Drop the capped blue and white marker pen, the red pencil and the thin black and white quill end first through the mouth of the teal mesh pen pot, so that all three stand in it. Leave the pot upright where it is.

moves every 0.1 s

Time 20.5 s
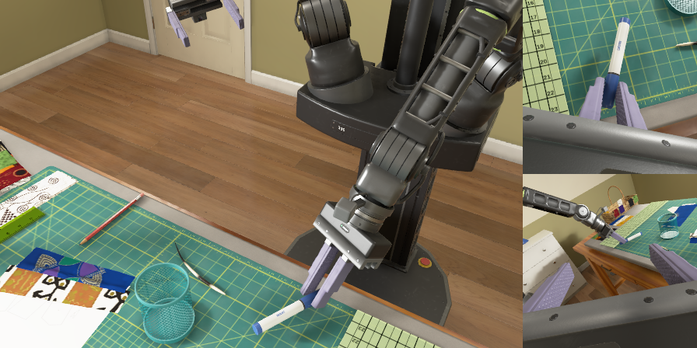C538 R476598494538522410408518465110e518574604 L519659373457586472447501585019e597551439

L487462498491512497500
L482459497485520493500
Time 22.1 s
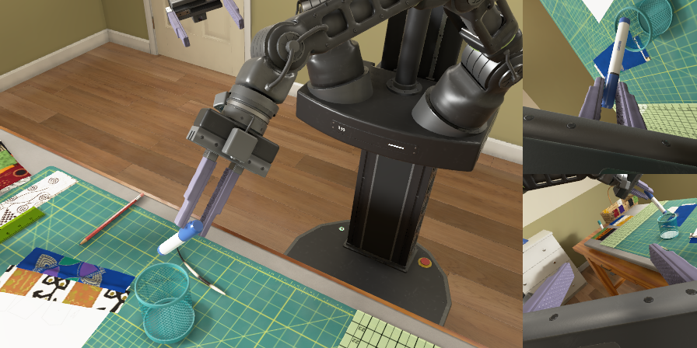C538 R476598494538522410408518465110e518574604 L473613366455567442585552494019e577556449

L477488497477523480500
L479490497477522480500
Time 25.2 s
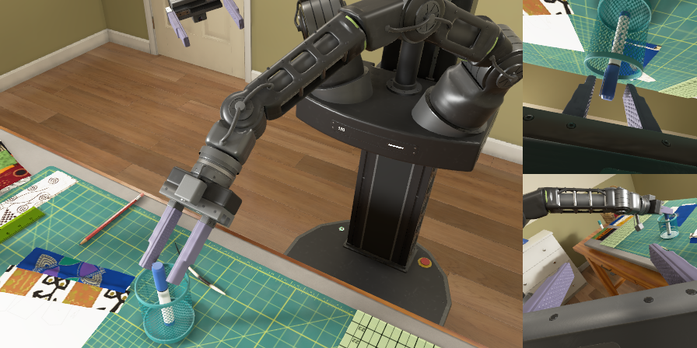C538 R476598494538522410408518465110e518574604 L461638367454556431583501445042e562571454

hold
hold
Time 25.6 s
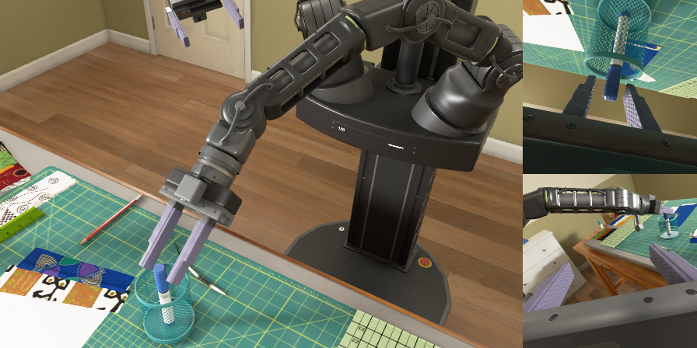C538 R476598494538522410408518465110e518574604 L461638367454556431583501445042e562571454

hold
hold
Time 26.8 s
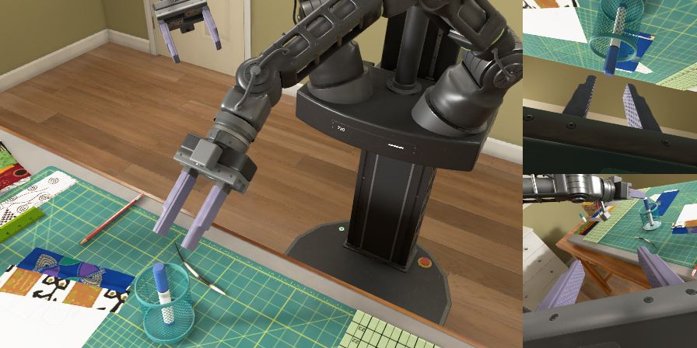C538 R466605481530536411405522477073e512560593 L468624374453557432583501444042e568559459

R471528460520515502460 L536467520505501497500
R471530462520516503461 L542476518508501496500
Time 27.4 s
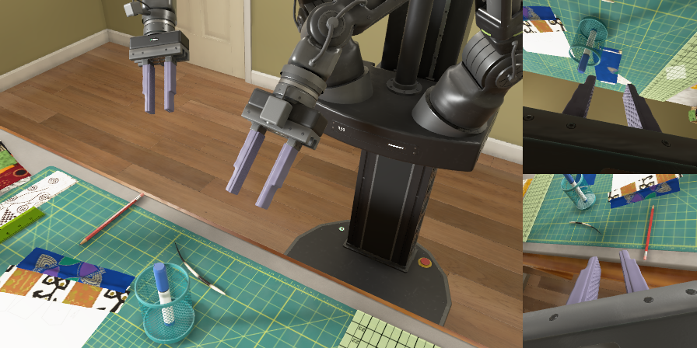C538 R448626457500570429404519519029e507539555 L496616383457571444581504441042e595541457

R476534473516517505500e514486414 L548506505509501495500
R476538475516519504500e512499418 L550508505509501495500
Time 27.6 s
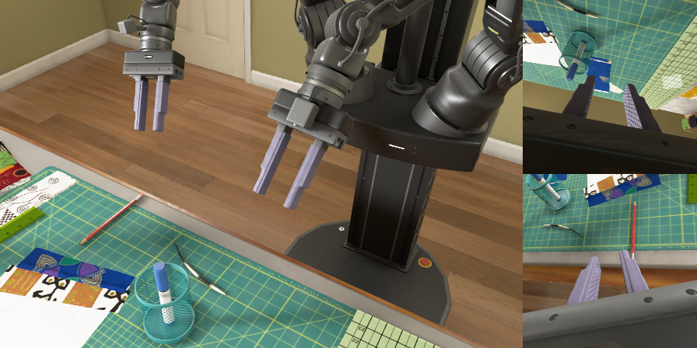C538 R443634451489578438406513532029e511536536 L506617384459576449581505441042e603538456

R477543476515519504500e511509419 L551509506509502495500
R479545478514517505500 L552507506509502495500
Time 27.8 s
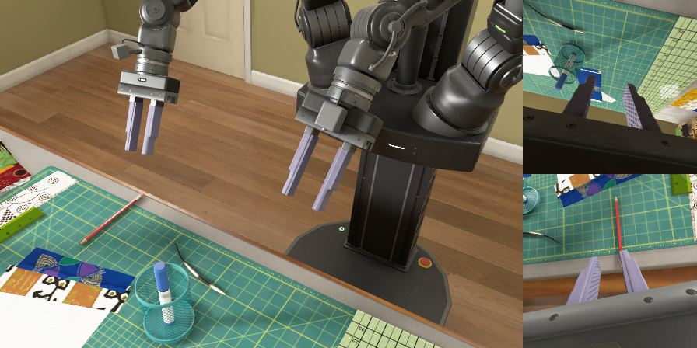C538 R438643446480584449411506546029e513537518 L517619386460580455580506440042e612537455

R484543481509512504500 L552504506507501496500
R490537486504507503500 L547501507505500497500
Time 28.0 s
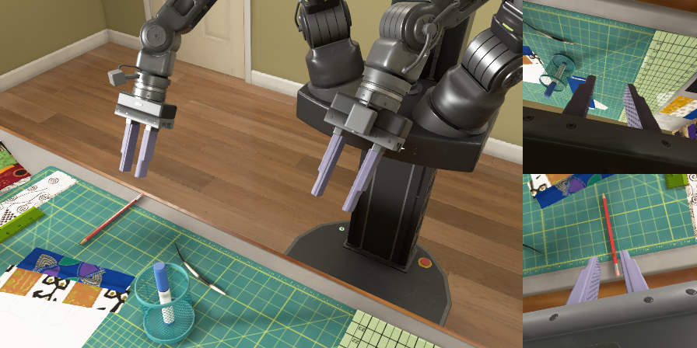C538 R435650443475586455414502551029e513542505 L525620386462582458580506440042e620536456

R494525493 L536498508
R497514497 L524497506
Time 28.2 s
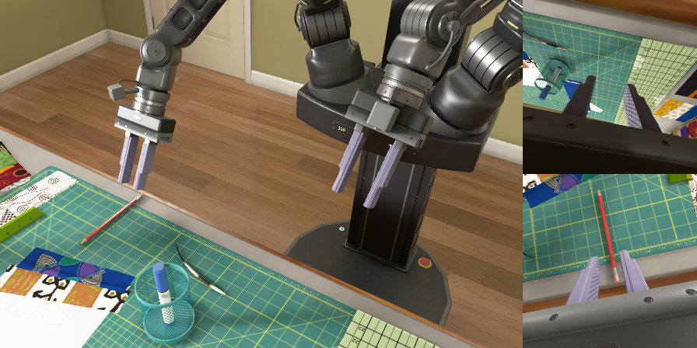C538 R433657441473586457416500554029e511545501 L534619388463583460580507440042e626535458

R499506499500501500500 L511498503
hold
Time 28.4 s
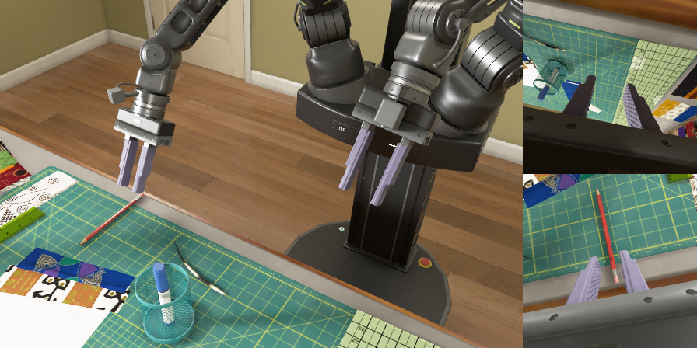C538 R433658440472586457416500554029e511546500 L536619389463584460580507440042e629535459

hold
hold
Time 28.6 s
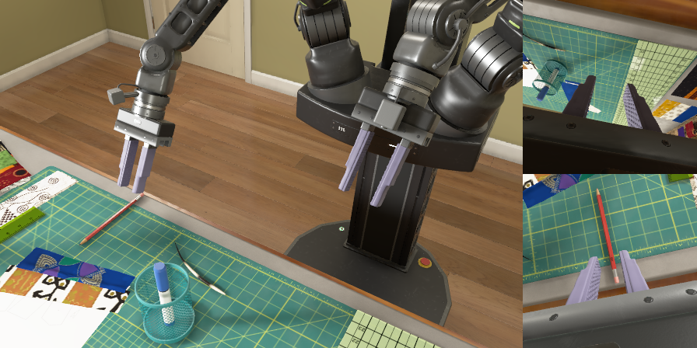C538 R433658440472586457416500554029e511546499 L536619388463584460580507440042e628535459

hold
hold
R501498501
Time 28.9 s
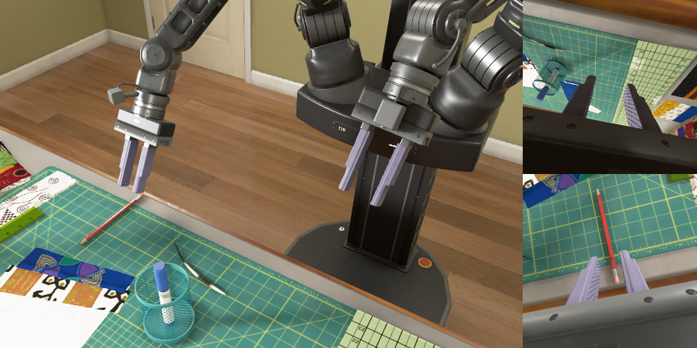C538 R433658440472586457416500554029e511546500 L536619388463584460580506440042e628535459

R502498502
hold
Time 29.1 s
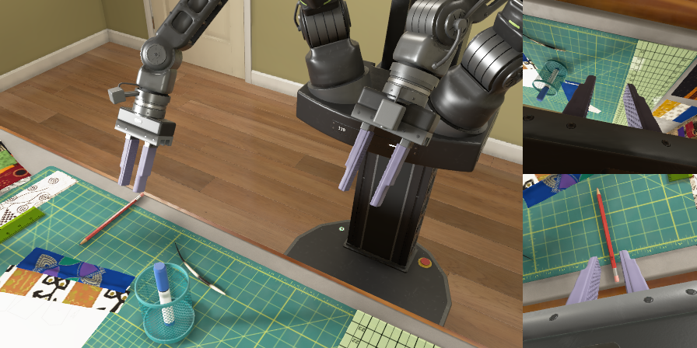C538 R433658441473586457416500554029e511546500 L536619388463584460580506440042e628535459

hold
R500499500
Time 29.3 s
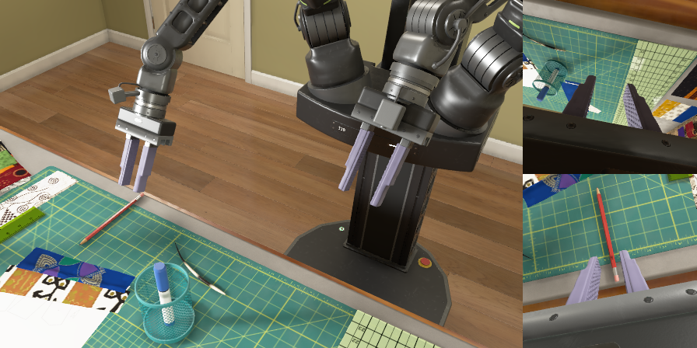C538 R433658441472586457416500554029e511546500 L536619388463584460580506440042e628535459

hold
R500501500
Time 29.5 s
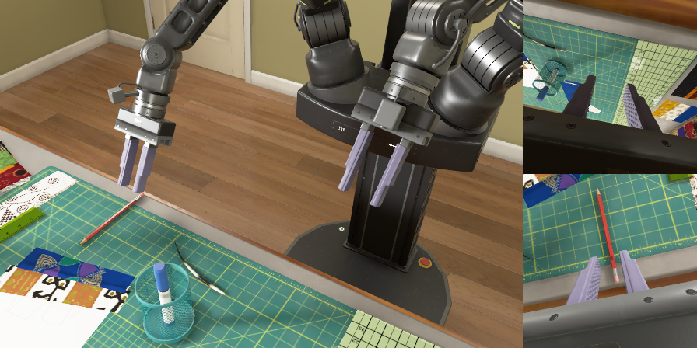C538 R433658440472586457416500554029e511546500 L536619388463584460580506440042e628535459

R499504499500499500500
R497508497
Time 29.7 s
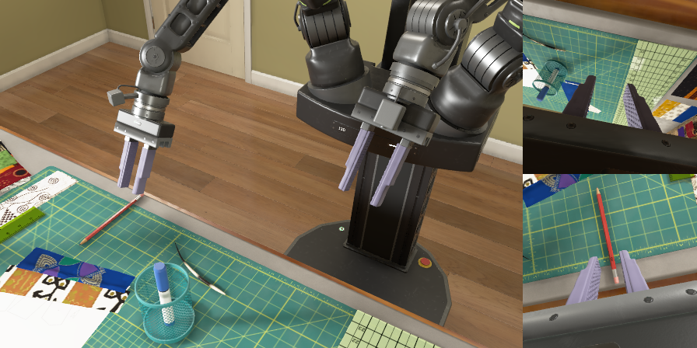C538 R433659440473586457416500554029e510547499 L536619388463584460580507440042e628535459

R497511497
R498512497
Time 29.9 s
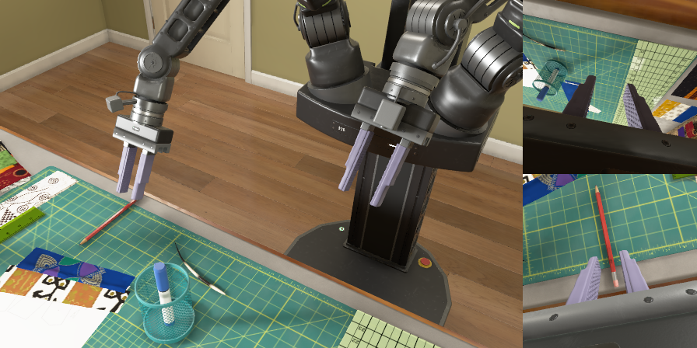C538 R432662439473586457415500553029e508548498 L536619388463584460580507440042e628535459

R498511498
R499509498499499500500
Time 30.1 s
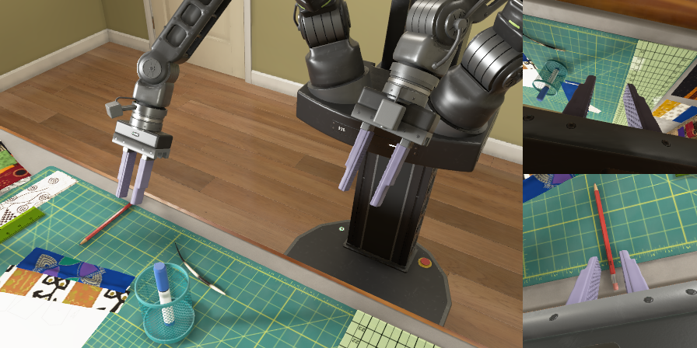C538 R431665439473586457415500553029e507550497 L536619388463584460580507440042e628535459

R500506499
hold
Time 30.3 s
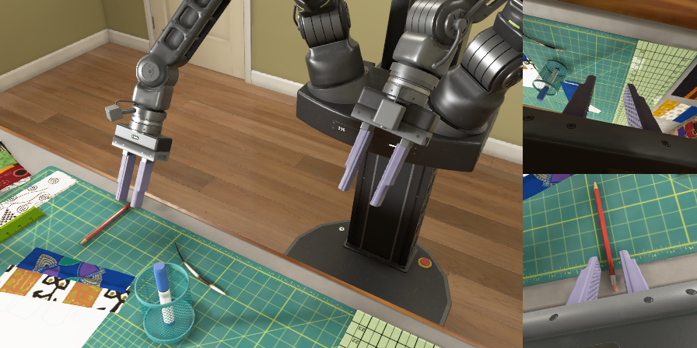C538 R431666438473586457415500553029e505551497 L536619388463584460580506440042e628535459

hold
R501499501
R501499501500500500470
hold
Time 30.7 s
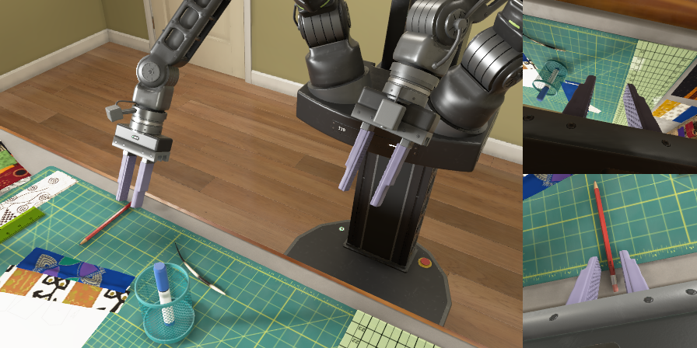C538 R431666438473586457415500553029e505551497 L536619388463584460580506440042e628535459

hold
hold
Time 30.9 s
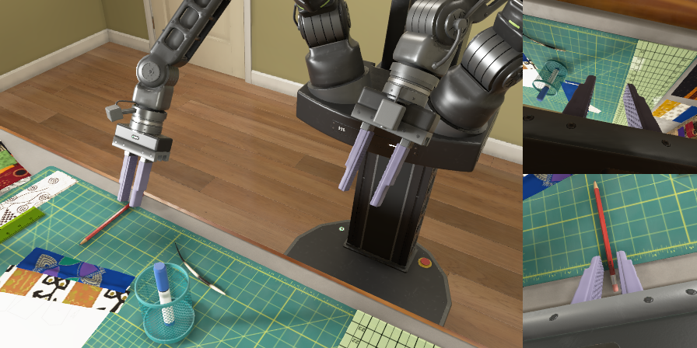C538 R431666438473586457415500553017e505551497 L536619388463584460580506440042e628535459

hold
hold
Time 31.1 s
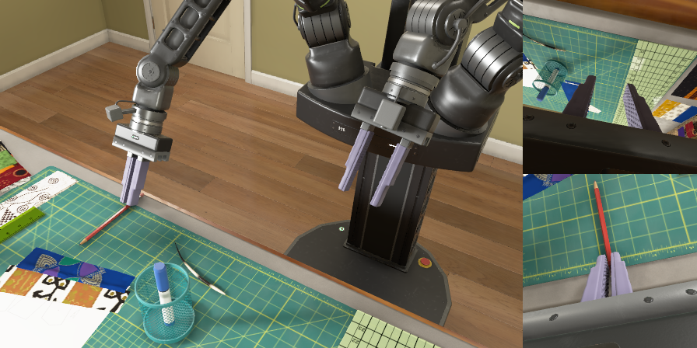C538 R431666438473586457415500553006e505551497 L536619388463584460580506440042e628535459

hold
hold
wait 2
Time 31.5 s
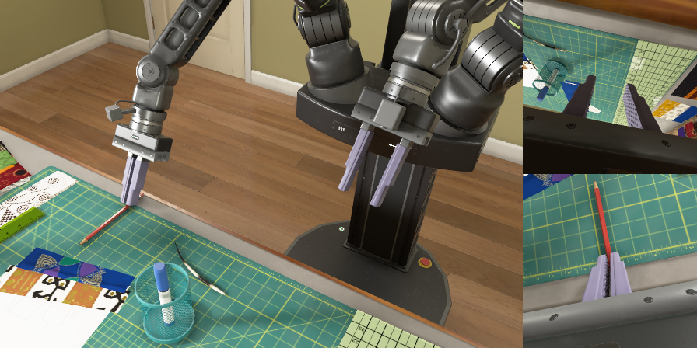C538 R431666438473586457415500553005e505551497 L536619388463584460580506440042e628535459

R501493500
R501485499
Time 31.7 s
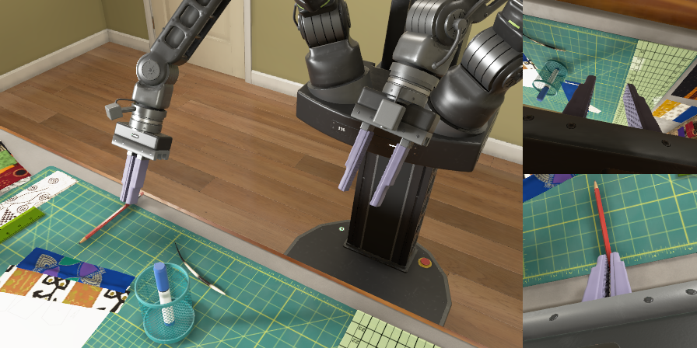C538 R431664438473586456415500553005e506550498 L536619388463584460580506440042e628535459

R502473497
R503463494501499501500
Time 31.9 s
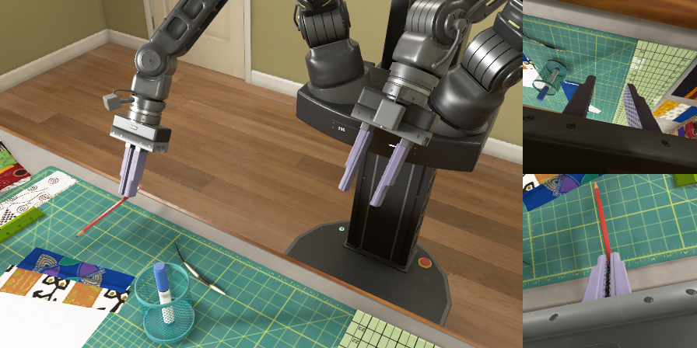C538 R432658437473586456415500553005e509548498 L536619388463584460580506440042e628535459

R505454486502494504500
R507450479504488508500
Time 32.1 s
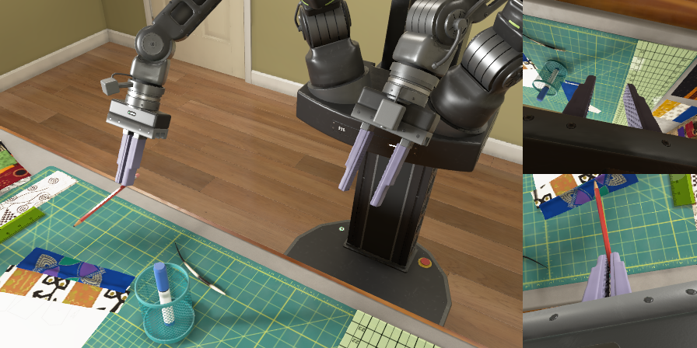C538 R433647433473586456412496547005e514546498 L536619389463584460580506440042e628535459

R508453475506480513500
R509459472508474516500
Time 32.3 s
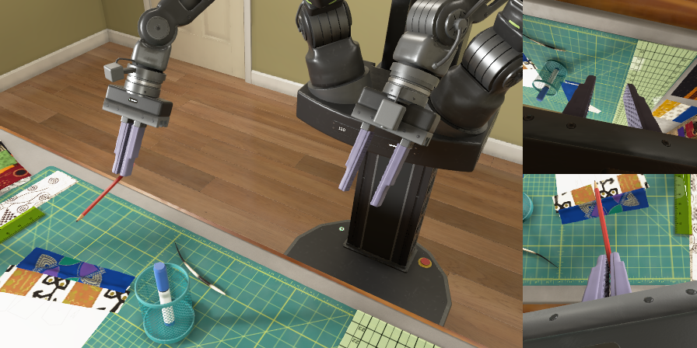C538 R435638427471585456406484531005e519544498 L536619388463584460580506440042e628535459

R509464471509472518500
R510467470509471519500
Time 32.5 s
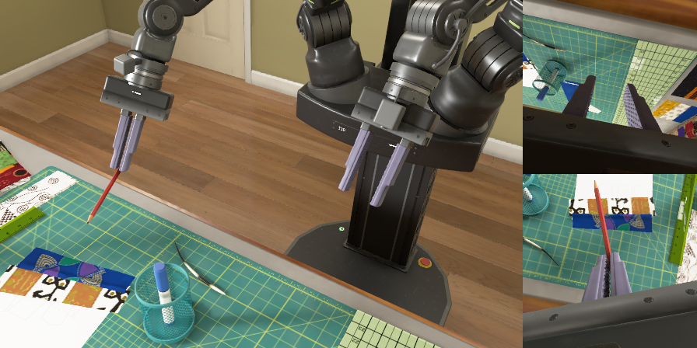C538 R436632423469584456405473514005e522543498 L536619388463584460580506440042e628535459

R511470468509471519500
R511472466510471520500
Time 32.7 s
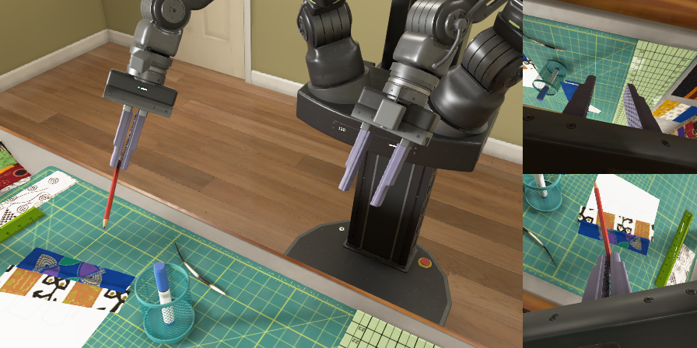C538 R438625415467583455409459491005e524543497 L536619388463584460580506440042e628535459

R511473464510471520500
R512474464511471520500
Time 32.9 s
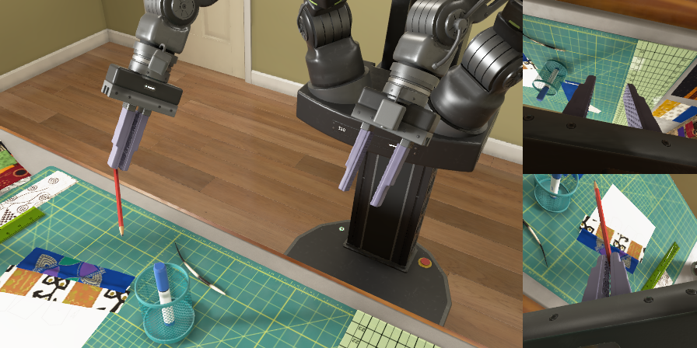C538 R441619407465581454421447468005e525544495 L536619388463584460580506440042e628535459

R511477464511472520500
R512479463511472520500
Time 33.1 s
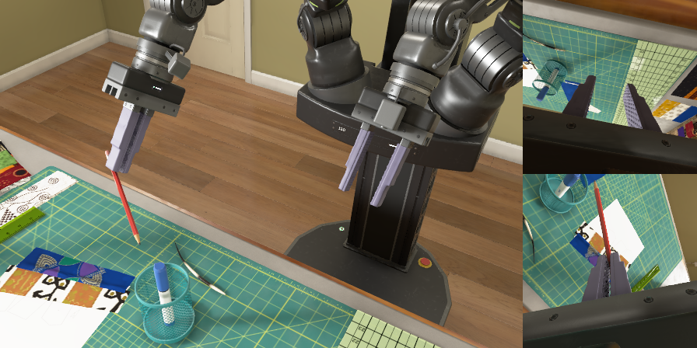C538 R444613397462580453444440443005e526546493 L536619388463584460580507440042e628535459

R512481463512472520500
R512482464513472521500
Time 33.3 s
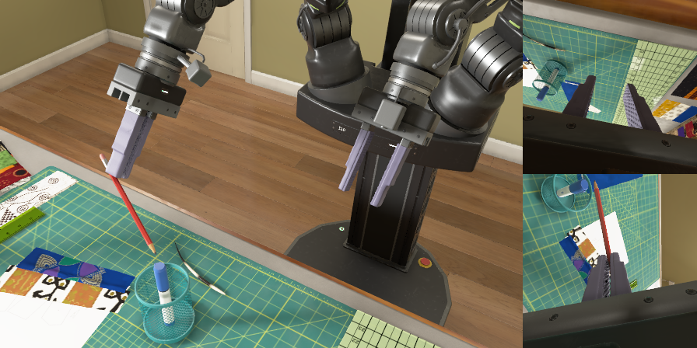C538 R446609389460578452468439427005e526549489 L536619388463584460580507440042e628535459

R512484464513473521500
R512485465513473521500
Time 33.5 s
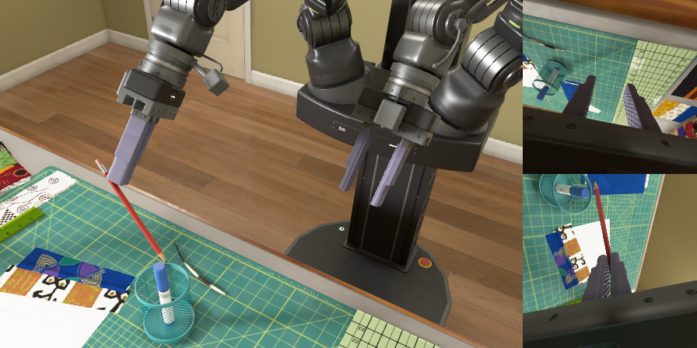C538 R448607383458577452487443419005e526552485 L536619388463584460580507440042e628535459

R512487466514472522500
R511490469515472522500
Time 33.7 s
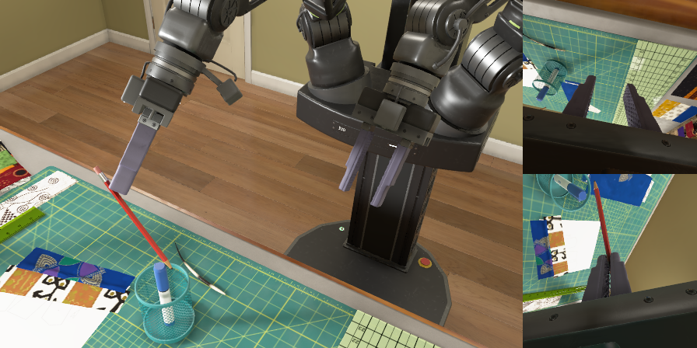C538 R452604373455575451521455413005e525557481 L536619388463584460580507440042e628535459

R510493471516472523500
R510495473516472523500
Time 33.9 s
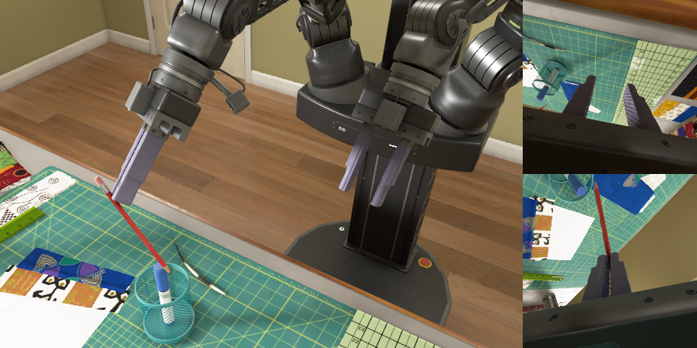C538 R454602367453573451546472415005e523562477 L536619388463584460580507440042e628535459

R510498476515474521500
R509501479513477519500
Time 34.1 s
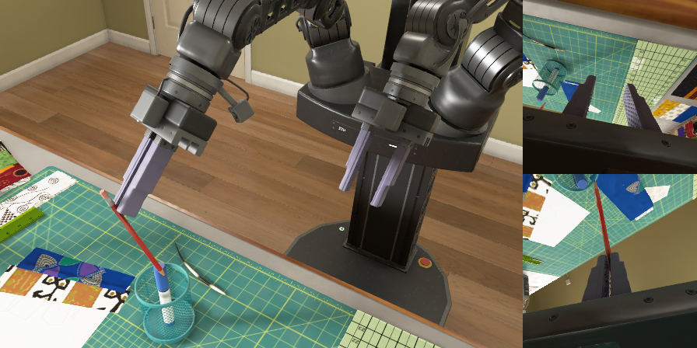C538 R456602361451571450564490424005e522568473 L536619388463584460580507440042e628535459

R507505486509485513500
R506507493504493506500
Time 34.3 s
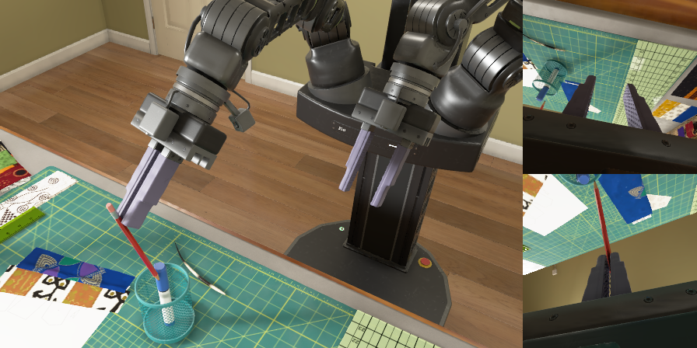C538 R457604358450570449571500430005e521572471 L536619388463584460580507440042e628535459

R503504498501497502500
hold
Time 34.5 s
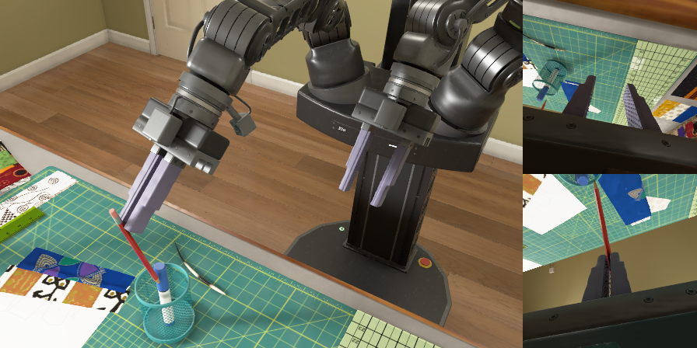C538 R458605358450570449572501431005e522573471 L536619388463584460580507440042e628535459

R500500502
hold
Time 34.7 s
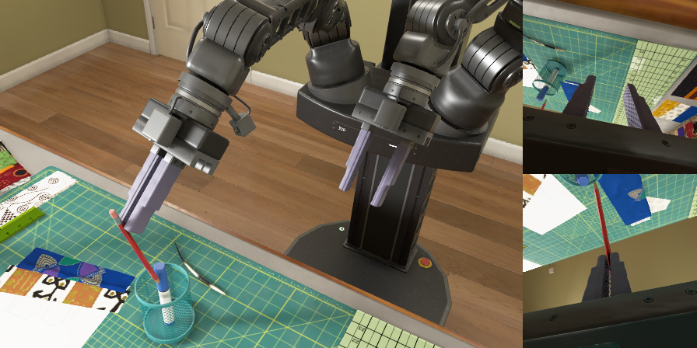C538 R458605358451570449572501431005e522573471 L536619388463584460580507440042e628535459

R500500502
R501505504501501500500
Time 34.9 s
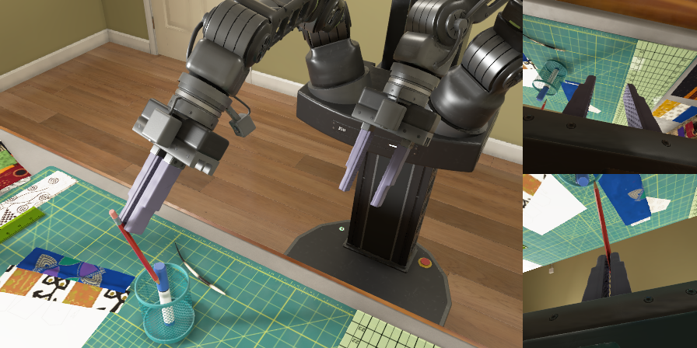C538 R458605358450570449572501431005e522573471 L536619388463584460580507440042e628535459

R502512506
R503523508501500500500
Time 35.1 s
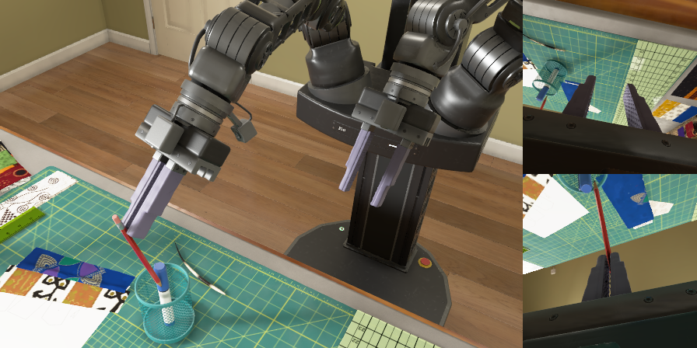C538 R458609359450571450572501431005e523571471 L536619388463584460580507440042e628535459

R505531508501500499500
R507535508e515495500
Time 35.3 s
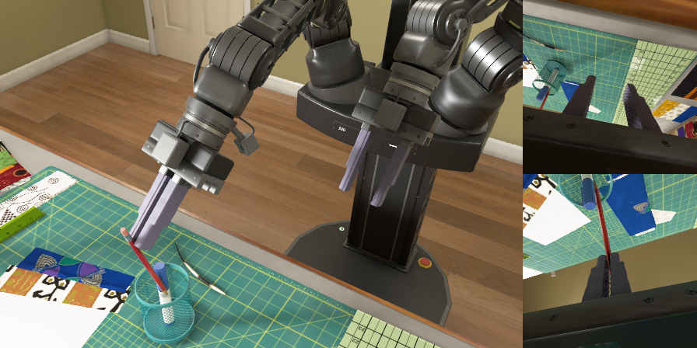C538 R459617360451571450572501430005e526568472 L536619388463584460580507440042e628535459

R507536507
R506532507
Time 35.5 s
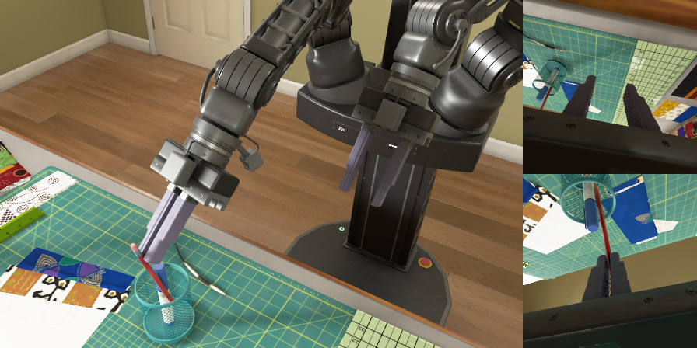C538 R461625362451571450572501430005e530567472 L536619388463584460580507440042e628535459

R505528507
R504520505
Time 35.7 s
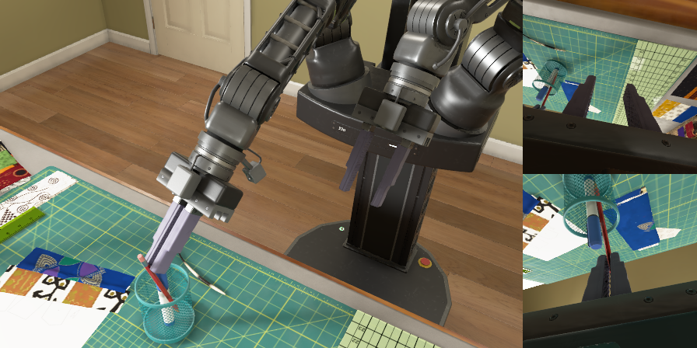C538 R462630363451571450572501430005e532567472 L536619388463584460580507440042e628535459

R503513504500500500525
hold
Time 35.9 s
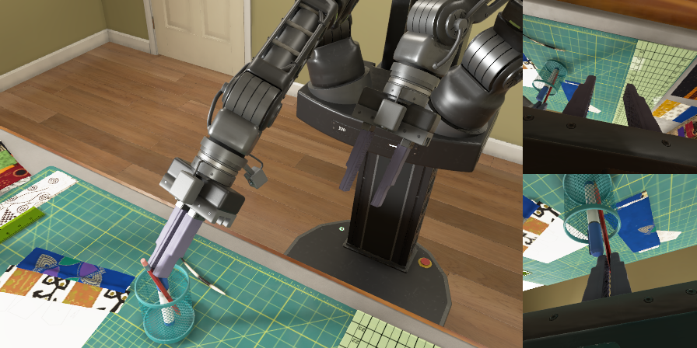C538 R462632363450571450572501430006e533567472 L536619388463584460580507440042e628535459

R501503502
hold
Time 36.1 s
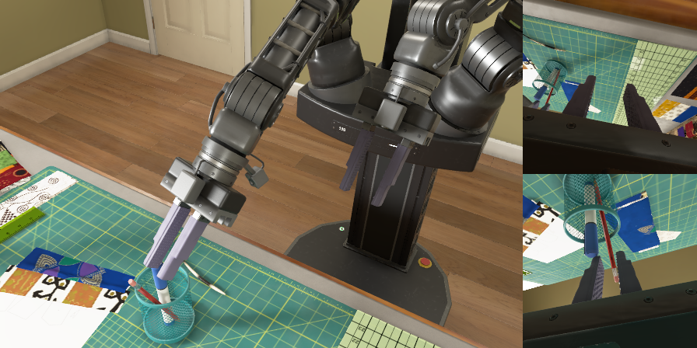C538 R462632363450571450572502430024e533567472 L536619388463584460580507440042e628535459

hold
hold
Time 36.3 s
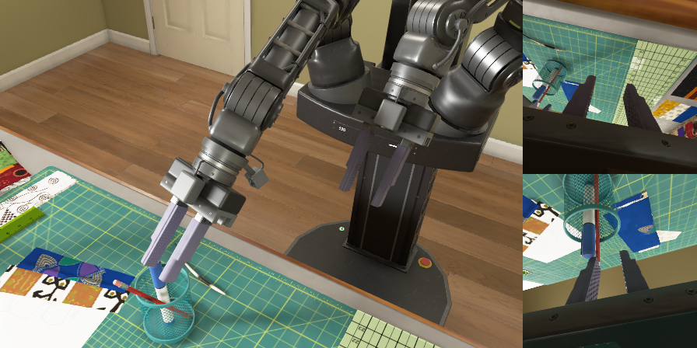C538 R462632363450571450572502430030e533567472 L536619388463584460580507440042e628535459

hold
hold
R503495506
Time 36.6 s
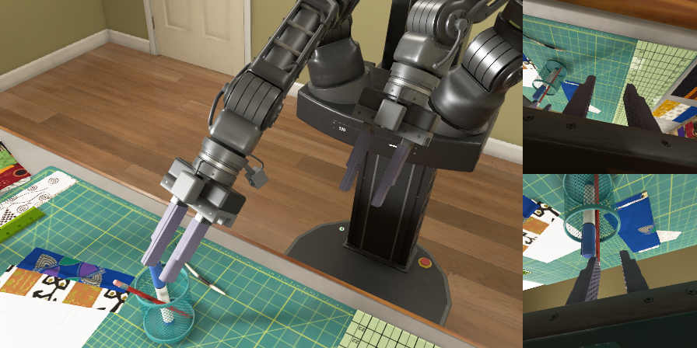C538 R462632363450571450572502430030e533567472 L536619388463584460580507440042e628535459

R506485511500501498500
R508473518497504493500
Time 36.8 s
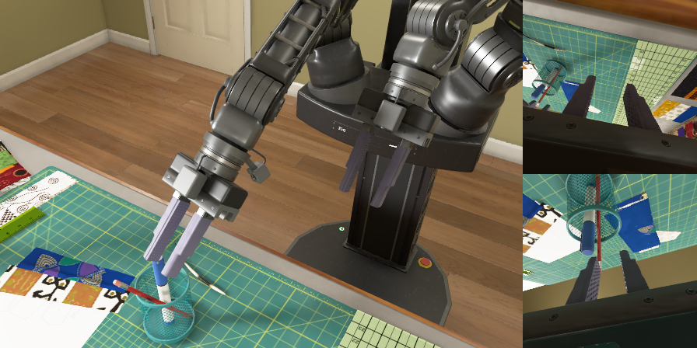C538 R463631364450571451572502430030e534564474 L536619388463584460580507440042e628535459

R509471525494508487500
R507479527492513479500
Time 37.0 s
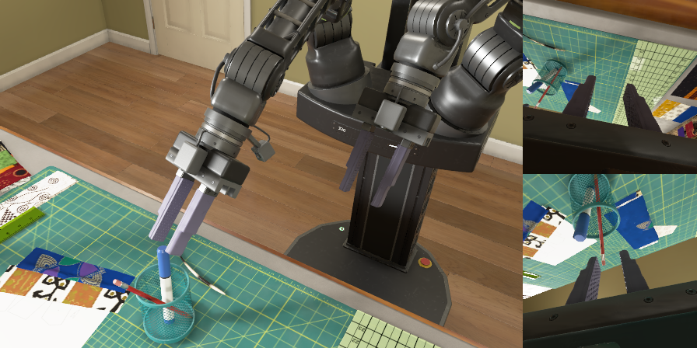C538 R465623370454574450567491426030e534557479 L536619388463584460580507440042e628535459

R504491524490517473500
R501500523491520470500
